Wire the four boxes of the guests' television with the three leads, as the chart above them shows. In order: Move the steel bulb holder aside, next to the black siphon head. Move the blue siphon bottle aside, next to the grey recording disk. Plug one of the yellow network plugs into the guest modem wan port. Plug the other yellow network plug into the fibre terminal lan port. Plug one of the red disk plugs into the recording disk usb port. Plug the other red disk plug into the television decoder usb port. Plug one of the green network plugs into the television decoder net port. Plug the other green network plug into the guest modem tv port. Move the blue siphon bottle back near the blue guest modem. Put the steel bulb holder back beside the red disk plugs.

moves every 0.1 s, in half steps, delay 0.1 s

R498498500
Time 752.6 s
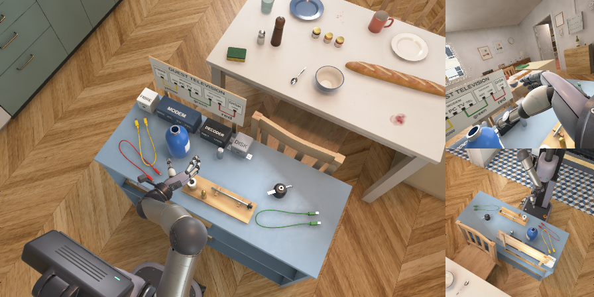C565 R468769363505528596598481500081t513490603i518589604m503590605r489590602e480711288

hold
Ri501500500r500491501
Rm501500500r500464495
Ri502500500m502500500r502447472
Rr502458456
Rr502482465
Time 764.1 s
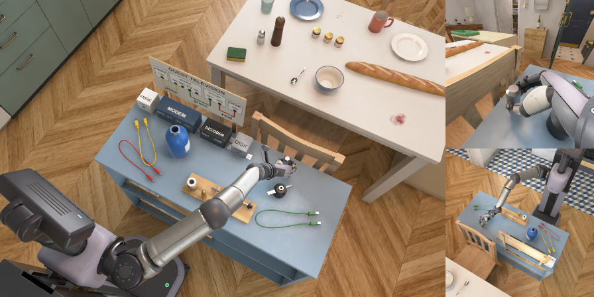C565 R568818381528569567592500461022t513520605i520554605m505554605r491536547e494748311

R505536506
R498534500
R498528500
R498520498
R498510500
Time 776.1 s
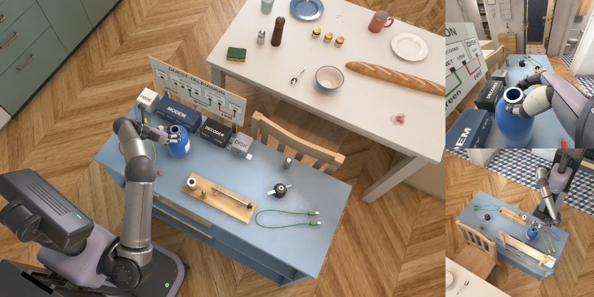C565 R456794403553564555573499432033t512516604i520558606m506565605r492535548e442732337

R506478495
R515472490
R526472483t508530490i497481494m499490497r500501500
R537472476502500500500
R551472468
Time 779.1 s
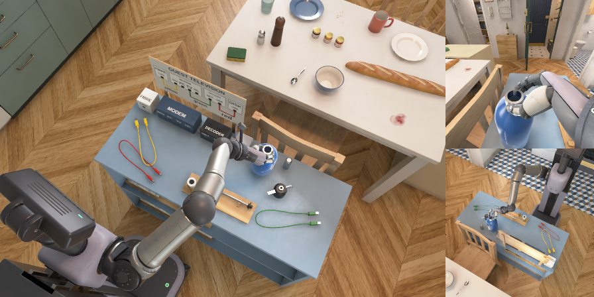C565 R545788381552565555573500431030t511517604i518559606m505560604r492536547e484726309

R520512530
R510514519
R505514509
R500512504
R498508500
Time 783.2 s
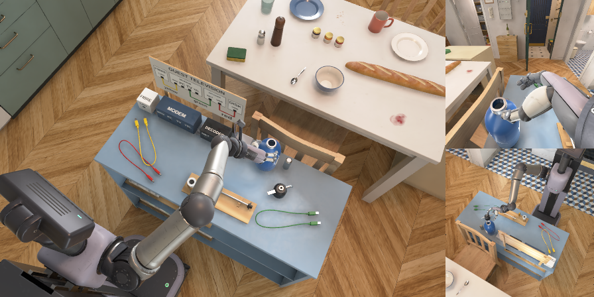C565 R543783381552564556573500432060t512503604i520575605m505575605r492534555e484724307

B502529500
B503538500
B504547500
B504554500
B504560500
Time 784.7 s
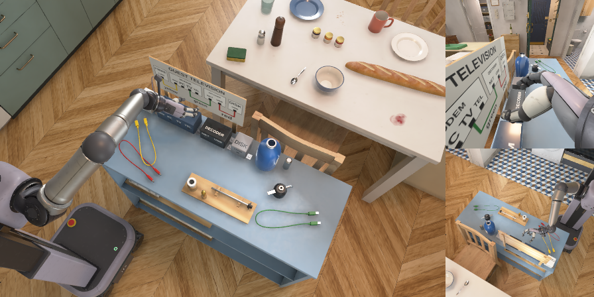C565 R468783428553564556573500432060t512503604i520575605m505575605r492534555e412724353

B503541500
B503533500
B502523500
B501513500
hold
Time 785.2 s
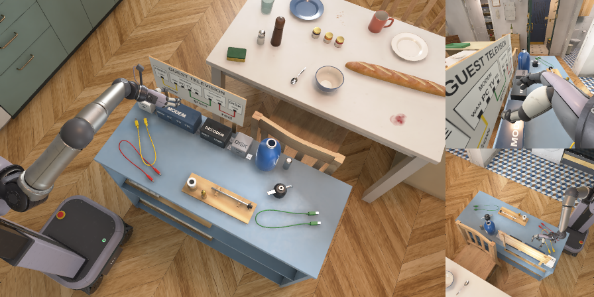C565 R453783438553564556573500432060t512503604i520575605m505575605r492534555e395724364

hold
hold
hold
hold
hold
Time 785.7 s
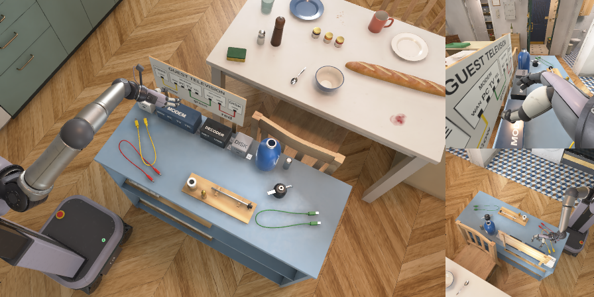C565 R453783437553564556573500432060t512503604i520575605m505575605r492534555e394724364

hold
R490502497500494500500t500505500i500496500m500497500
R481508496500486502500t500513500i500487500m500488500
R471516489500476502500t500513500i500487500m500488500
R465524480500466504500t500512500i500488500m500488500
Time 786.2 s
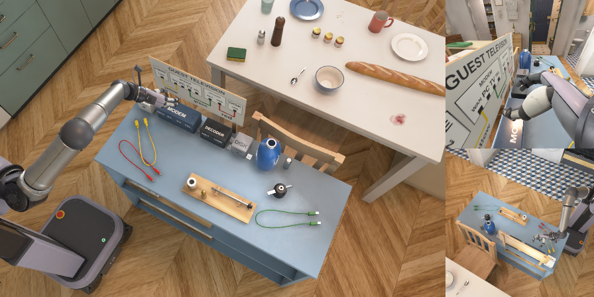C565 R452784437550564558576500435044t512511604i520567605m505568605r492534555e394724363

R461530474499458506500t500510500i500488500m500488500
R458534471499452506500t500509500i500492500m500489500
R456536471499450506500t500508500i500495500m500495500
R454538471499448506500t500503500i500497500m500497500
R454538471497448506500t500503500
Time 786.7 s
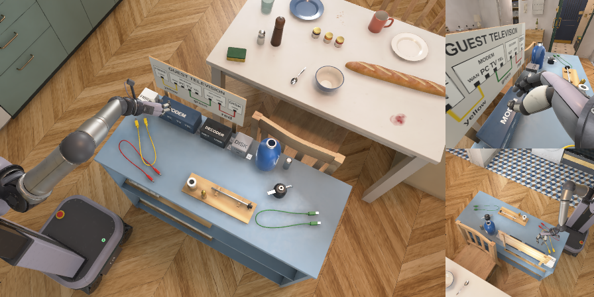C565 R444790433529566569591503459016t513525604i520553605m505553605r492534555e398721352

R454538471497448506500t501505499i499496499m500496499
R454536471497448506500t500501500i500499500m500499500
R455536473497448506500i500501500
R455536473497448506500
R457536473494450505500i500501500
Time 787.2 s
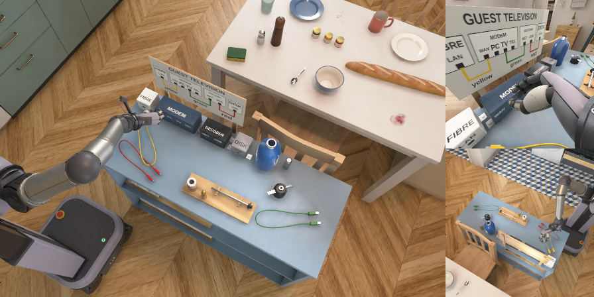C565 R434798427500568573600506494012t513527604i520551605m505551605r492534555e403724338

R459536475494450505500
R461534476494454503500
R466528482496462502500
R474520485498472502500
R483510492498482502500
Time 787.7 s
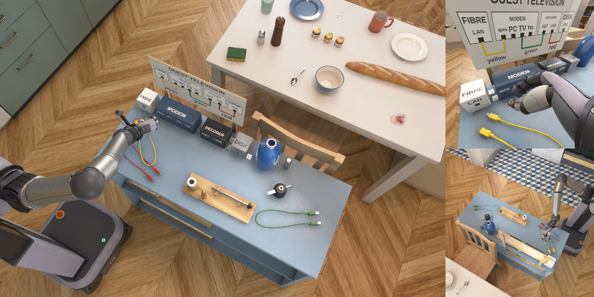C565 R426805422477570567597509524013t513527604i520552605m505552605r492534555e407729328

hold
hold
hold
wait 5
R500500502
hold
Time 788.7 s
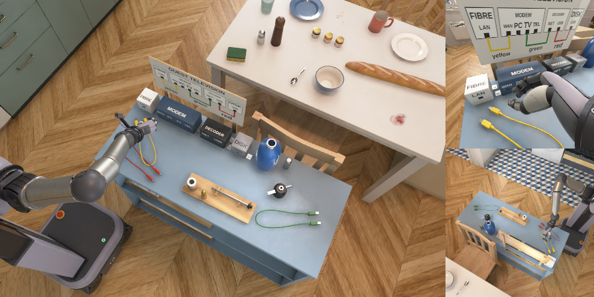C565 R425806422472570565595510530013t513527604i520552605m505552605r492534555e407730326

hold
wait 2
R497508506498500498500
R495520513494500497500
R495538525487500495500
R492556533483502494500
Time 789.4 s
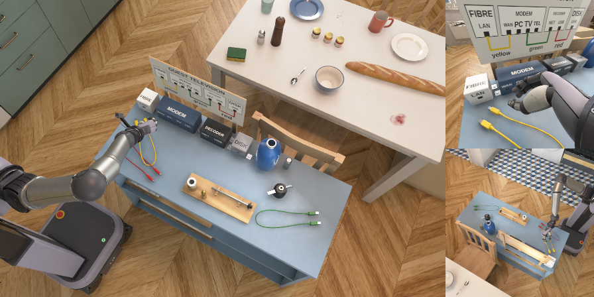C565 R425807422473571565595510530013t513527604i520552605m505552605r492534555e407730328

R491568541479502494500
R489572544479502494500
R490560537481500494500
R491544529485500496500
R494526517
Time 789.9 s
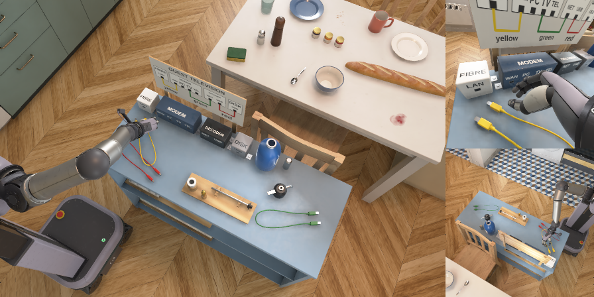C565 R424820429476580555596510528013t513527604i520552605m505552605r492534555e407731345

hold
hold
hold
hold
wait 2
R497506506491498505500
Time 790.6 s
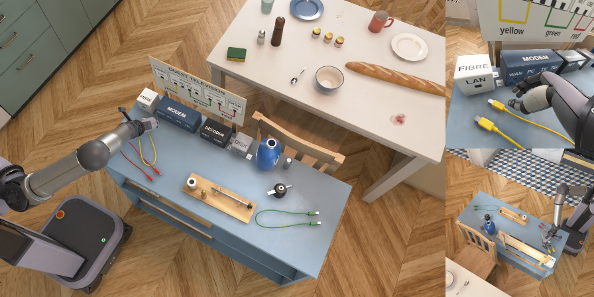C565 R423824431477582552596510527013t513527604i520552605m505552605r492534555e406732350

R495514513481498510500
R495526523472496515500
R493532529466496520500
R493532531466494520500
R493528531472494517500
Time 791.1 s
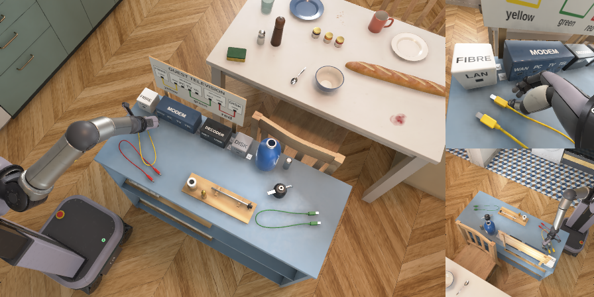C565 R423829434468587538594523527013t513527604i520552605m505552605r492534555e397728365

R493522525479494510500
R492518515
R491512505494498505500
R488508497497500506500
R483508496498500504500
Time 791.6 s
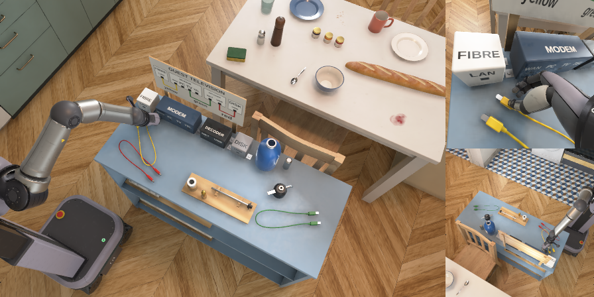C565 R422832437461588528591532527012t513527604i520552605m505552605r492534555e380731384

R479508494500500498500
R477508495503500490500
R477510493504500481500
R479510492507500473500t498502500
R479510492508500467500e579500431
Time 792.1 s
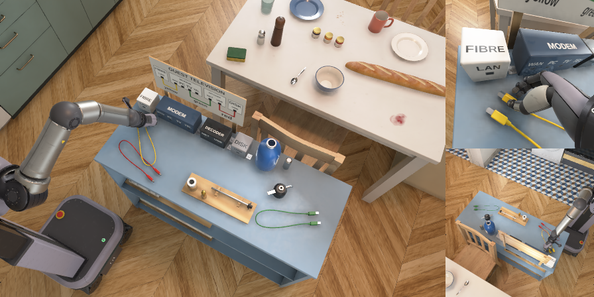C565 R418833436465589529592528527015t514525605i520552605m505552605r492534555e381730383

R481510494510500461500e587516430
R481504496511500456500t498504499e570526446
R484502498510500465500t499504499i500498500m500502501e546524467
Rt500503499i500495500e524518483
R492502501505498491500t501504499i500499500m500500501
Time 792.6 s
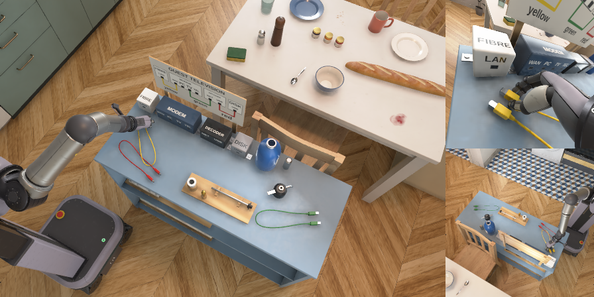C565 R416834435488593534596502527014t511525605i520552605m505552605r492534555e394731372

Rt502511497i499497499m500496499r500500499
Rt503519494i498494497m500493497r500500497
Rt503521492i498491496m500491496
Rr500500498
Rt502519493r500500498
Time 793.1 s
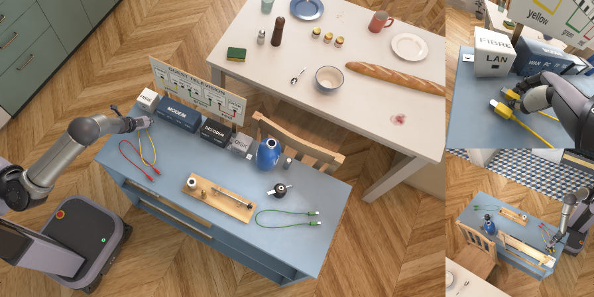C565 R416834435490593536596500528011t512528604i519551605m506551604r492534552e395733371

Rr500500498
Rr500500498
hold
Rr500501498
hold
R496498500
R496492500r500501498
R496484498502502500500
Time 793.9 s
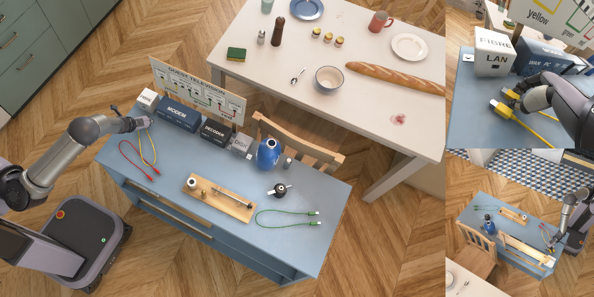C565 R416834435489593536596500528011t512528604i519551605m506551604r492535548e395733371

R500474496502506500500t501515495i500493498m499493498
R503468492506512499500t501513496i500494498m499494498
R507466487508520501500r500501500
R510470481512528503500
R511474477514536502500
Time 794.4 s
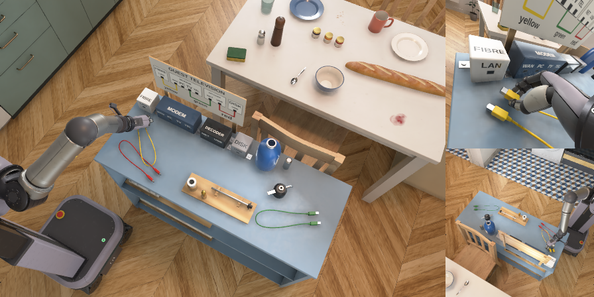C565 R417830434492592539598500521012t512527604i520551605m505551605r492536547e395730369

R513480474516542502500
R515482472518546500500
R515484472520546498500
R515486472520546498500
R515486472520546496500
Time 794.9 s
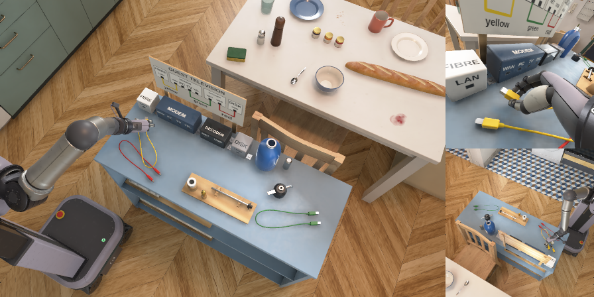C565 R420826429504586551600500492012t512527604i520551605m505551605r492537547e396729365

R515486470518546496500
R513486472517544494500
R511486477515542494500
R508490481513536494500
R506492485509528495500
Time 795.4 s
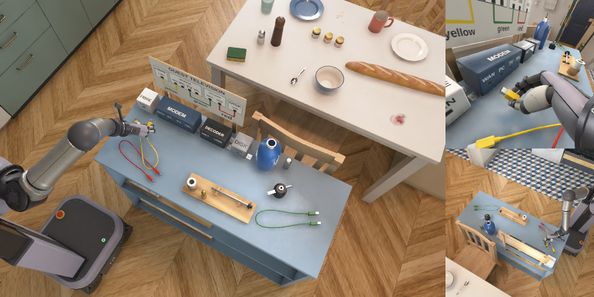C565 R424823424523579557593500463012t512527604i520551605m505551605r492537547e397729365

R505494489506518497500
R501496494504510498500
hold
hold
hold
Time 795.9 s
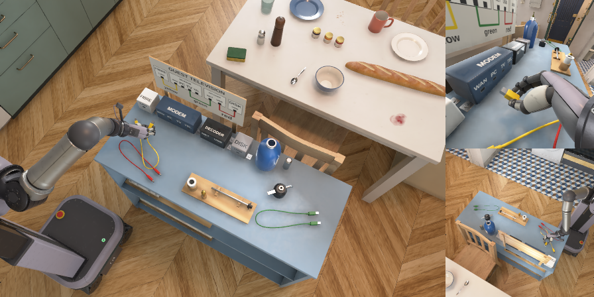C565 R425822423530576557588500453012t512527604i520551605m505551605r492537547e397730366

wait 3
R500502504492500501500t502514496m499493497
R503506512484502504500
R508510521470506505500
R511514529463508508500
R514518535457508509500
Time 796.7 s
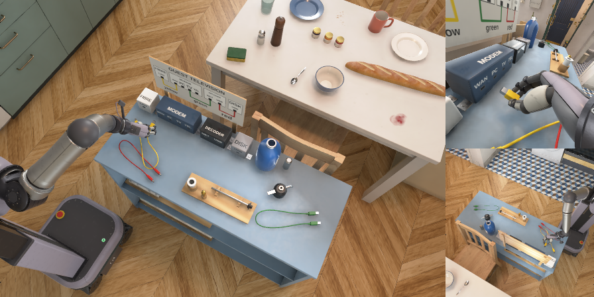C565 R427824424530582549587497452012t512527605i520551605m505551605r492537547e396731368

R512518537457508511500
R512514535465508510500
R512510533477506507500
R509504527
R508500521
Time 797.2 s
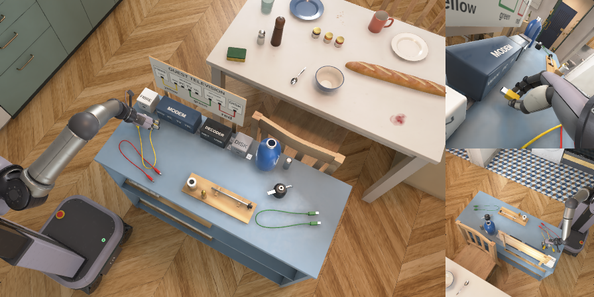C565 R430828430526593526585490449012t512527605i520551605m505551605r492537547e393737377

R504498514
hold
hold
hold
hold
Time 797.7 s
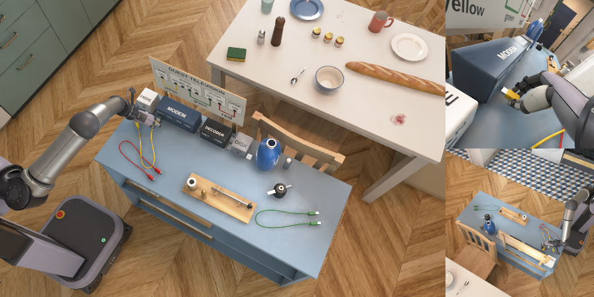C565 R430828433526593525585490449012t512527605i520551605m505551605r492537547e392739379

hold
hold
R498496498
hold
hold
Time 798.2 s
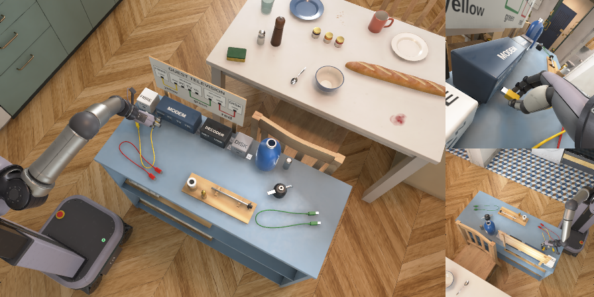C565 R430828433526593525585490449012t512527605i520551605m505551605r492537547e392739379

R498498498
hold
hold
hold
hold
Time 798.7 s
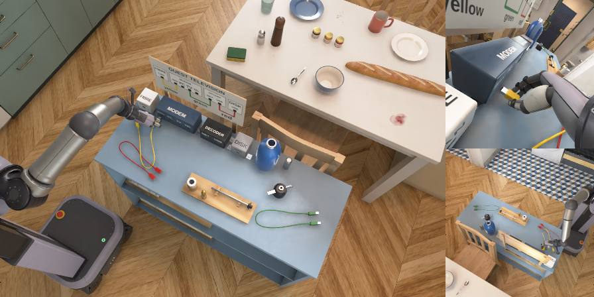C565 R431828432526593525585490449012t512527605i520551605m505551605r492537547e392739379

hold
hold
hold
R500496504500498502500
R503496508500496502500
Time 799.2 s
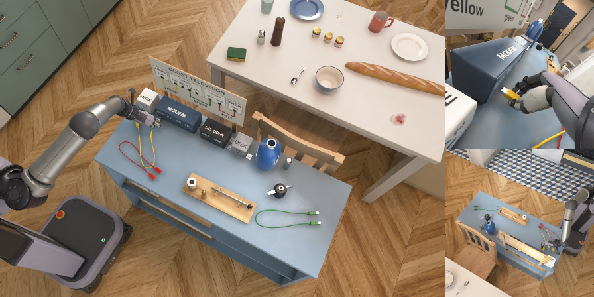C565 R431828432526593525585490449012t512527605i520551605m505551605r492537547e392739379

R505496511
R505498511498496502500
R504498514
R501496512500498500500
hold
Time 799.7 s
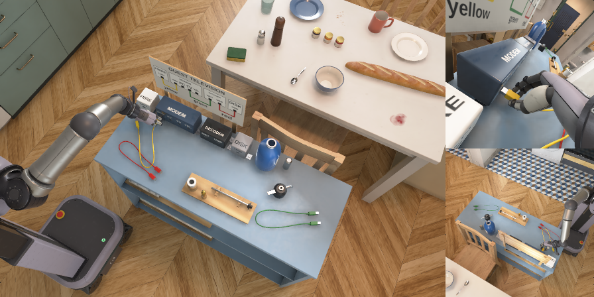C565 R432828435524594525586491451012t512527605i520551605m505551605r492537547e392740379

R498496504
hold
Rt501515495m500492496
Rt501517494i498493498m500491496
Rt502519493
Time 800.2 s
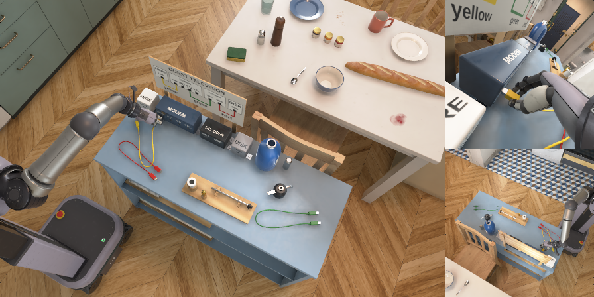C565 R432827435524594525587491451011t511527605i520551605m505551604r492537547e392740379

Ri499492498m500490496
R498500502t503520492i499491497m500490495
R500500504t505531485i498485494m499484492
R501500508t506536480i497482492m499482489
R501498512t506537479i497482492m500481489
